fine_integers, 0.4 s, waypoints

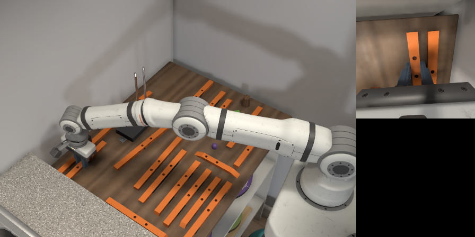R 808 205 17, 7 -1 -100, 99 -10 7, 19. Base. Camera 106 820 1168, 32 -60 -73, -88 -48 0
80829,20451,1706,22887,20726,753,1896,0,0,0

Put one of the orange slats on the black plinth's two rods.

79707,19162,7183,20714,23081,608,897,7,0,-1
